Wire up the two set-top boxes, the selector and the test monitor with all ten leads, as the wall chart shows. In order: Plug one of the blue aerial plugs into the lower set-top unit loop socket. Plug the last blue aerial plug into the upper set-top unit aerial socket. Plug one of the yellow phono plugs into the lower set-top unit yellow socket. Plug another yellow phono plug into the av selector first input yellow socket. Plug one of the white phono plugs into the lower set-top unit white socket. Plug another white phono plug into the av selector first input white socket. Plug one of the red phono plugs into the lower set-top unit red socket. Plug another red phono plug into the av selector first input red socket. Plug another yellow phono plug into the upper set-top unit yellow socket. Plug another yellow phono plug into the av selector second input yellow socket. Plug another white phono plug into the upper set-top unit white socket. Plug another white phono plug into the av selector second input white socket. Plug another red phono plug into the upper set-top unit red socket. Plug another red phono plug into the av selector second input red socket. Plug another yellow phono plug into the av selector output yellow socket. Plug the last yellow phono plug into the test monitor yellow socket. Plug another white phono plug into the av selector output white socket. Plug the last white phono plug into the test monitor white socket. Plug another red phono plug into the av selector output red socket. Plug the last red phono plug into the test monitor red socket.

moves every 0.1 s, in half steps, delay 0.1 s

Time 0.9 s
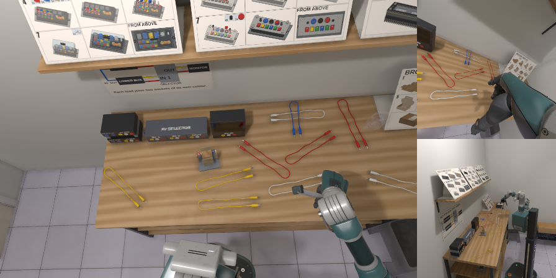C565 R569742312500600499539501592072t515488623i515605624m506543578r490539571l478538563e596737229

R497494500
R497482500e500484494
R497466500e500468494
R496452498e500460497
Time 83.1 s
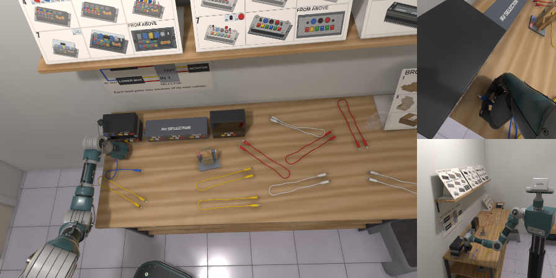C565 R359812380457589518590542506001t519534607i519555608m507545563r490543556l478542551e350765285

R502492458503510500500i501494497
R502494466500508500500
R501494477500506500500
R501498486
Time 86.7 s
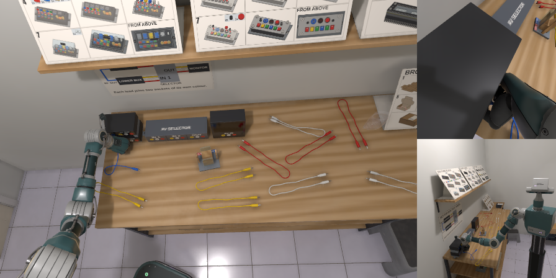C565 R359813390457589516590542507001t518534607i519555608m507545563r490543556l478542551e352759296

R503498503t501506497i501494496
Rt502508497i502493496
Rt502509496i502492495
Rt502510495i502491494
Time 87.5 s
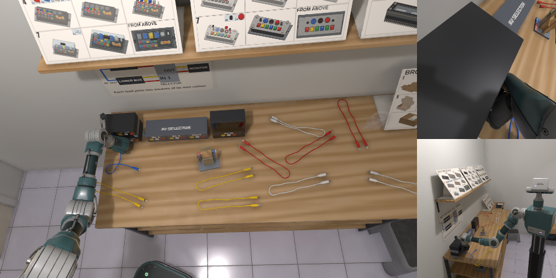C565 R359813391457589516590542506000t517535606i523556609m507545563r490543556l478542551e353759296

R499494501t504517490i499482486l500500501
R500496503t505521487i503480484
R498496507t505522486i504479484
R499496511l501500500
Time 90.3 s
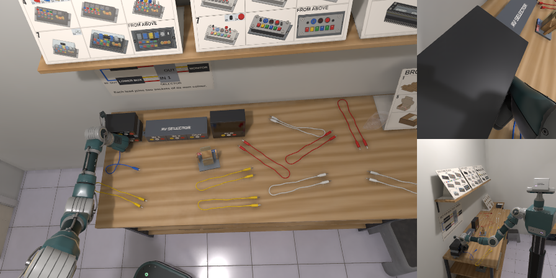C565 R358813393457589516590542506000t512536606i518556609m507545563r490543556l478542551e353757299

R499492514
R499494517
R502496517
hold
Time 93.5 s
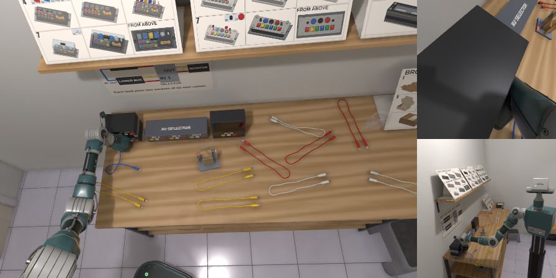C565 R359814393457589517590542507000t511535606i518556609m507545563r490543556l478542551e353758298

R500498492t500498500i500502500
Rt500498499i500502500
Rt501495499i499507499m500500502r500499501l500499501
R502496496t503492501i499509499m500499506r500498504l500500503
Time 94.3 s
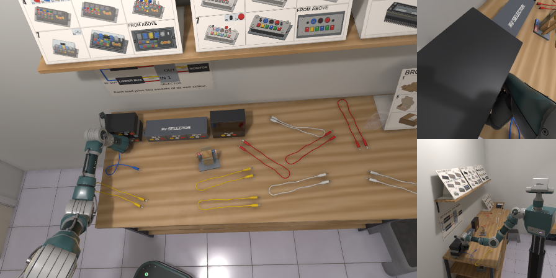C565 R360811390457589517590542506012t517528606i517566608m507544571r490540563l478540556e352760296

R513458445506506500500r500500502l501499503
R508462428508510500500
R505468431508510500500r500500501
R504478448506508500500l500500501
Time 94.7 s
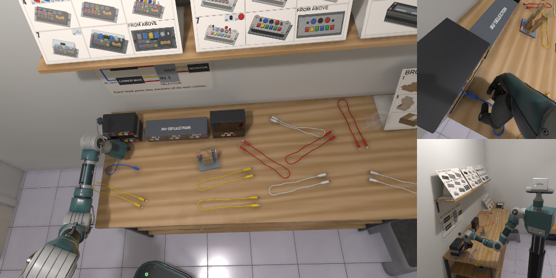C565 R362802378458588524591542503011t517529606i517566608m507544574r490540566l479539559e348765283

R504488472
hold
hold
hold
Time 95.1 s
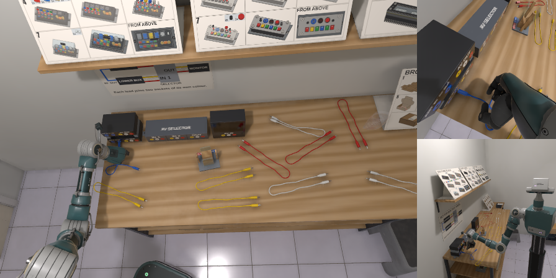C565 R362801375459587525591542502011t517529606i517566608m507544574r490540566l478539559e348766280

R498504510
R496514522
R495524537497500500500
R496528544
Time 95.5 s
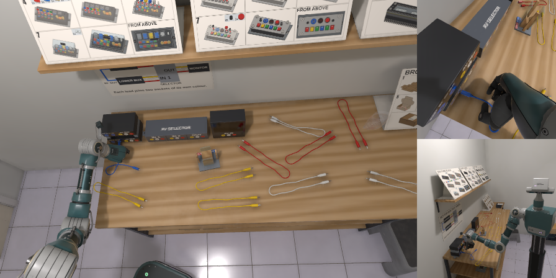C565 R361804379459588525591542501011t517529606i517566608m507544574r490540566l478539559e348765284

R495528542
R494526532
R492522518500500500500
R492518510
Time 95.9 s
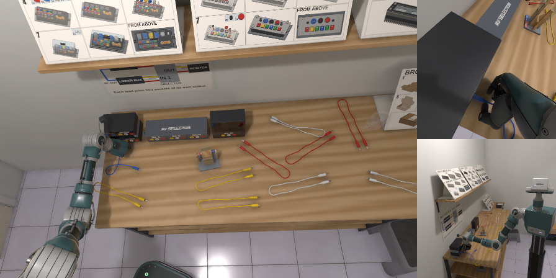C565 R360810387459588524591542501011t517529606i517566608m507544574r490540566l478539559e350762291

R493514504
R496510504
R499508501
R500506500
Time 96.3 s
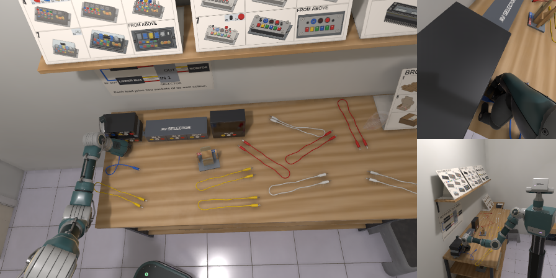C565 R358813389459588524591542501011t517529606i517566608m507544574r490540566l478539559e350761292

R500502497
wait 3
Rt500502500i500497500
Rt501505500i501495500
Ri501495500
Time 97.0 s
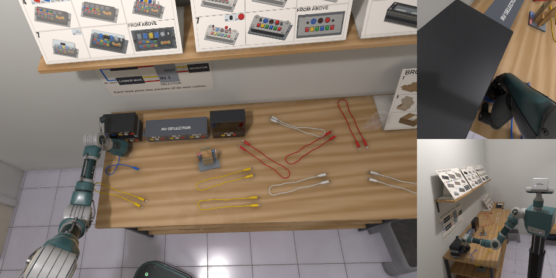C565 R358814389459588524591542501009t517530606i518564608m507544574r490540566l478539559e350761292

Rt500503500i501495500
Ri501495500
Rt499501500i500495500
Rt500502500i500494500
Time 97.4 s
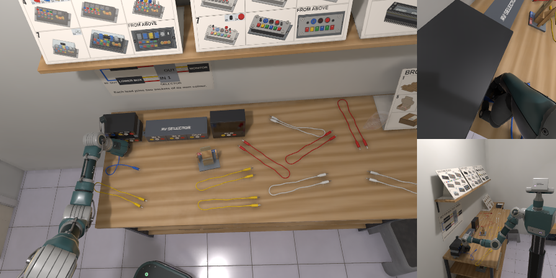C565 R358814389459588524591542501002t517534607i519558608m507544574r490540566l478539559e350761292

Ri500500499
Rt501507496i502493495m500500499r500500499l501500499
Rt502515490i503485489m500500497r500500497l501500497
Rt503520487i505479485
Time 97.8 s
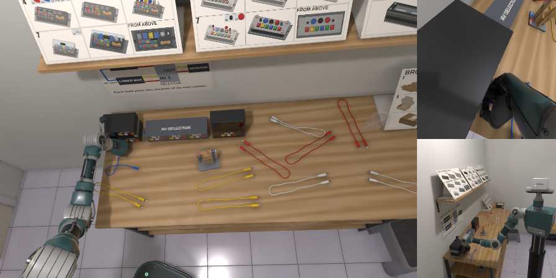C565 R358814389459588524591542501000t518535606i519557608m507544573r490540566l479539559e350761292

Ri504480485m500500497r500500497l501500497
Rt502522486i504479485m500500497r500500497l501501498
Rt503522486m500500497l501501498
Ri505479484m500500497r500500497l500500498
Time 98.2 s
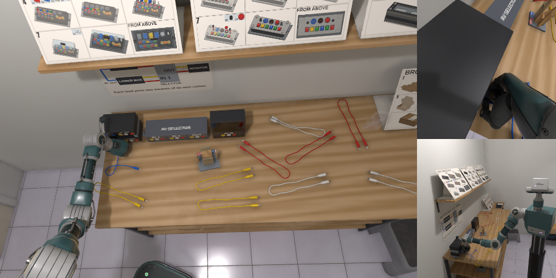C565 R358814389459588524591542501000t517535607i519556609m507544569r490540562l479540555e350761292

hold
Rt503522485m500500497r500501497l500500498
R501498504
R501496510m500500497r500501498l500501498
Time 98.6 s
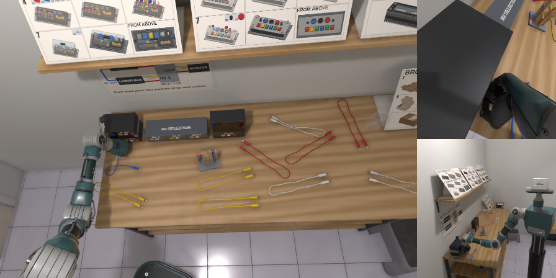C565 R358814389459588524591542501000t517535607i519556609m507544566r490541559l479540553e350761292

R502494514500500500500
R502494517m500501498r500501498l500501499
R500496518
R500494518
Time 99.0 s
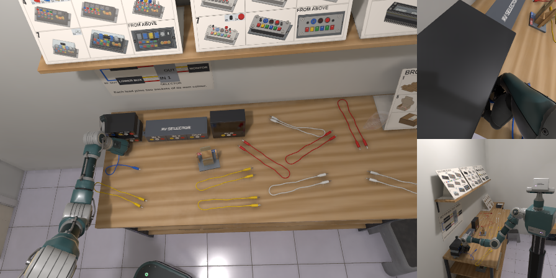C565 R358814390459588523591542501000t515536606i518556609m507544563r490542557l478541551e351760295

R500494518
hold
hold
hold
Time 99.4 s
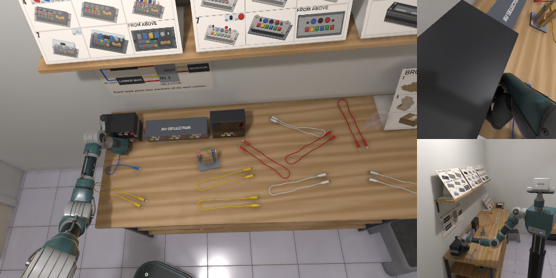C565 R358814390459588523591542501000t513537605i518556609m507545563r490542556l478541551e351759296

R502492511
hold
R501494513
R501494516
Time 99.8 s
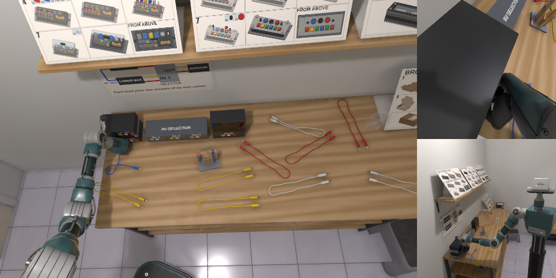C565 R358814390459588523591542501000t513536605i518556609m507545563r490542556l478541551e351759295

R502492517
R502492520
hold
hold
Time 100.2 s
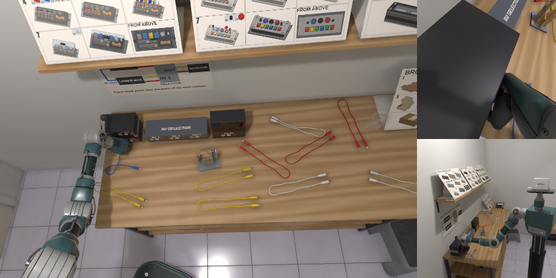C565 R358814391458588523591542501000t512537605i518556609m507545563r490542556l478541551e351759296

hold
R502490514
hold
R501490516
R499490517
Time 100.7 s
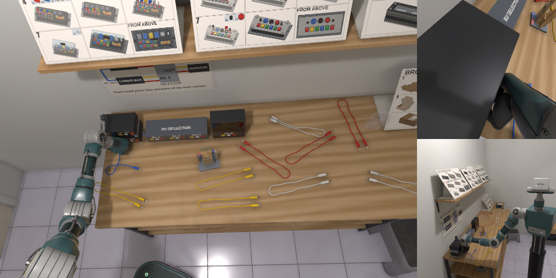C565 R358814391459588523591542501000t512537605i518556609m507545563r490542556l478541551e351759296

R499492517
R499494520
R502496520
R505496520
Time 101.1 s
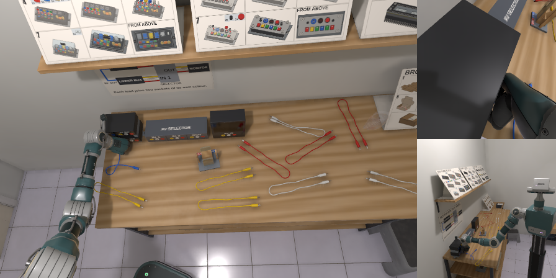C565 R358815391458588523591542501000t511537605i518556609m507545562r490542556l478541551e352759297

R506494519
R506492519
R506488519
R505486517
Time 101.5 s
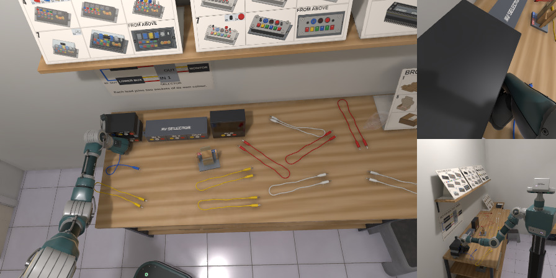C565 R358815391458588522591542501000t511537605i519555608m507545562r490542556l478541551e352759297

R502488517
R500490518
hold
R502490517
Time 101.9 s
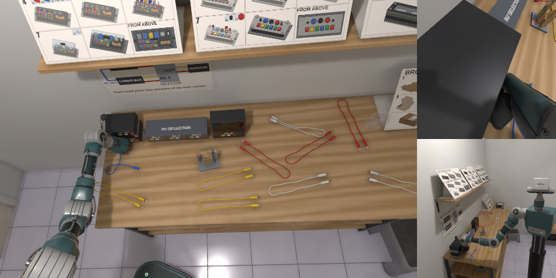C565 R358815391458588523591542501000t511537605i519556608m507545562r490542556l478541551e352759297

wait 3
R502488514
R501488516
R498490518
R498492518
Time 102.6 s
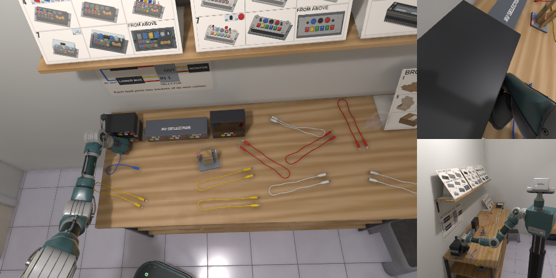C565 R358815391459588522591542500000t511537605i519556608m507545562r490542556l478541551e352759297

R499494520
R502496520
R505496520
R507496520t510519488r499501500l500501500
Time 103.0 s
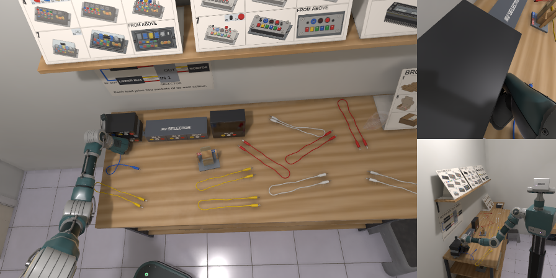C565 R358815392459588523591542501000t510537605i519555608m507545562r490542556l478541551e352758297

R507492520
R506488519
R505486520
R502488520
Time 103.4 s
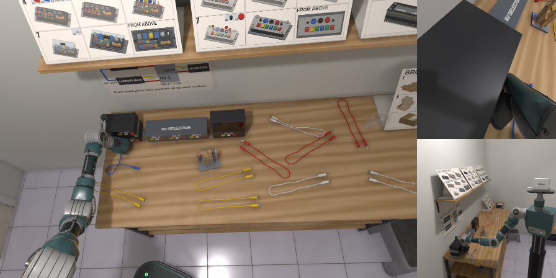C565 R359815392458588523591542501000t510537605i519555608m507545562r489543556l478542551e352758297

R500490518
R500492518
hold
hold
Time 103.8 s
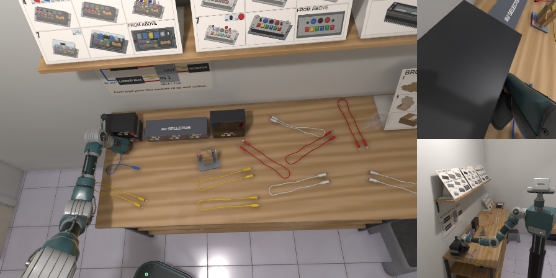C565 R359815392459588523591542501000t510537605i519555608m507545562r489543556l478542551e352758297

R501496501500500500500t508515492i504484489
R501498489t503505498i501494497
R502500487t499500500i500501500
Rt499499500
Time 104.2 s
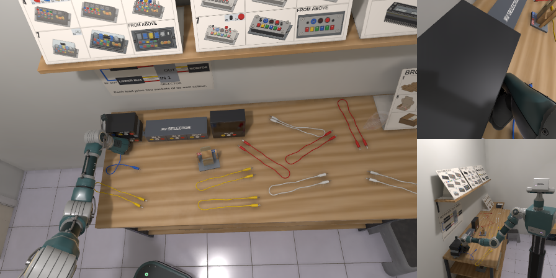C565 R359815391459588523591542500000t511536605i519555608m507545562r489543556l478542551e351760295

Rt499498499i500502499
Rt500497500i500502500
Rt501494501i499507499m500500502r500499501l500499501
Rt504494501i499508500m500499506r500499504l500500503
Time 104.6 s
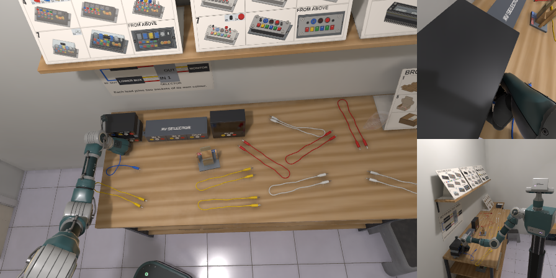C565 R359815390459588523591542500003t509533605i518558608m507545563r489543556l478542551e351760295

R503492495t506497501i499506500m500498507l500499504
R506482492m500499507r500499507l501498506
R511472482t504500500m500500506
R514464471t502500500r500499504l501500502
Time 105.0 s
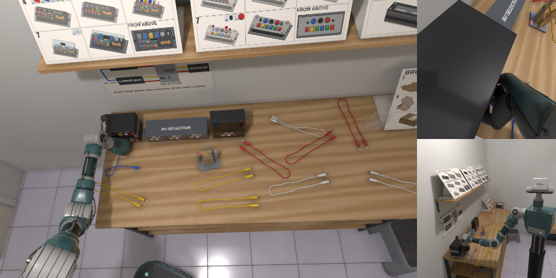C565 R360813389459588523591542501010t515529606i517565608m507543571r490541563l478540557e351761293

R513460451503500500500l501500501
R509458438r500500501l500500501
R506466441503502500500
R505476455
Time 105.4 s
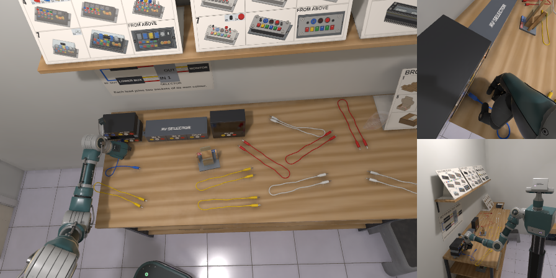C565 R362805379459588524591542501011t517529606i517565608m507543574r490540565l478540559e348765283

R504488475
hold
R500498497
hold
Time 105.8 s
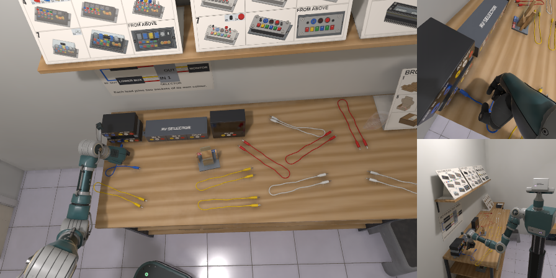C565 R363803375459588525591542500011t517529606i517565608m507543574r490540566l478540559e347766281

R499498499501500499500t501499500
R496500504505502490500
R492504510505508479500
R488510516506514468500
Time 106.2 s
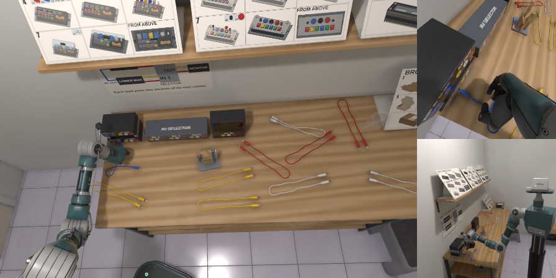C565 R362803376464589527593538500011t518528606i517565608m507543574r490540566l478540559e347766280

R484512525509516459500
R484510525511514458500
R488506519508512464500
R492504512506508473500
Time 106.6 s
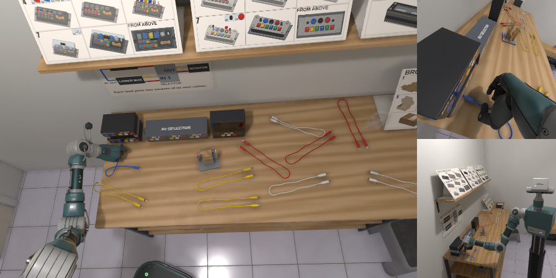C565 R360806381493594534599511491012t518528606i517566608m507543574r490540566l478540559e345764284

R495502507504504480500
R499500501502502490500
R501498499
hold
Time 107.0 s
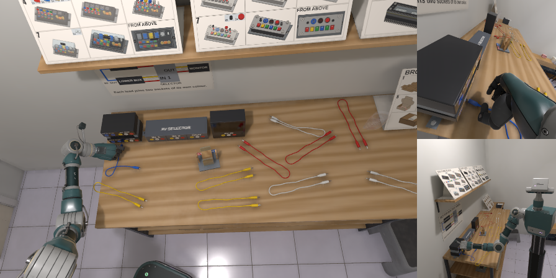C565 R359806383505593536599500488012t518528606i517566608m507543574r490540566l478540559e345762286

hold
R501512504
R502526511
R503536516500502500500
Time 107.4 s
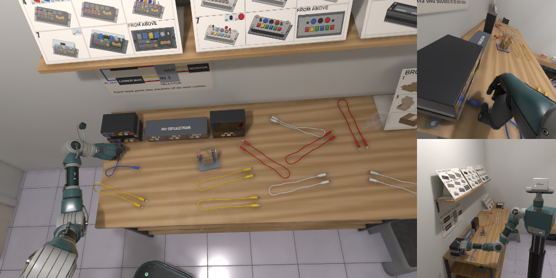C565 R359808384504593536599500488012t518528606i517566608m507543574r490540566l478540559e346762288

R503538516
R502534511
R501528507
R501520501
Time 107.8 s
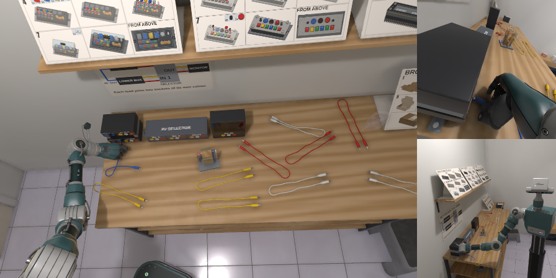C565 R359816388505593536599500487012t518528606i517566608m507543574r490540566l478540559e348760292

R501512499
R501504499
R501500499
hold
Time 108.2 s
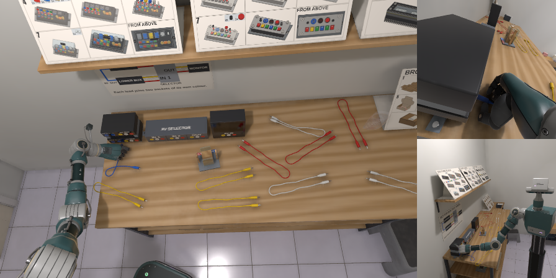C565 R359819388505593536599500487012t518528606i517566608m507543574r490540566l478540559e348759293

hold
R502500496
R502502496
R500506497
R500508497
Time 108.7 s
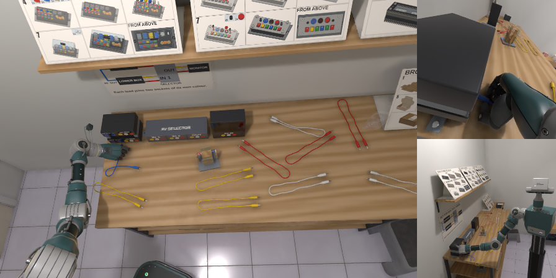C565 R359820388504593536599500487012t518528606i517566608m507543574r490540566l478540559e348759293

R500508497
R502498496
hold
Rt499500501
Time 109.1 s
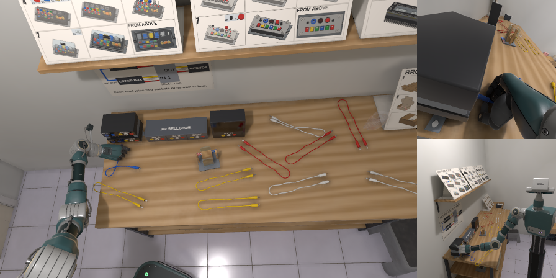C565 R359820388504593536599500487011t518528606i517565608m507543574r490540566l478540559e348759294

hold
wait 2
R500500497t500503500i501497500
Rt500505500i501495500
Ri501495500
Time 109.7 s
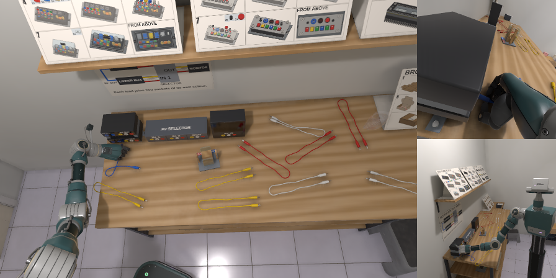C565 R359820388504593536599500487008t518530607i518563608m507543574r490540566l478540559e348759294

R503500497i500495500
Ri500495500
Rt499502500i500495500
Rt500503500i501495500
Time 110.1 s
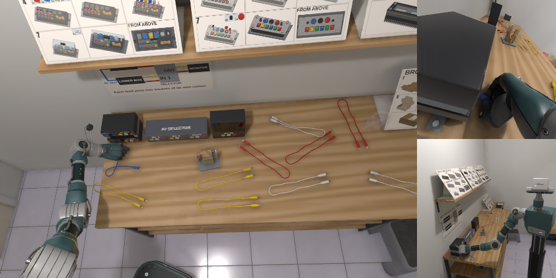C565 R359820388504593536599500487003t518533607i518557608m507543574r490540566l478540559e348759294

Rt500503498i501496498
Rt501511494i502490493m500500498r500500498l501500498
R500500492t502517489i504484488m500500497r500500497
R499496487t502514493i503487492m500500497l501501497
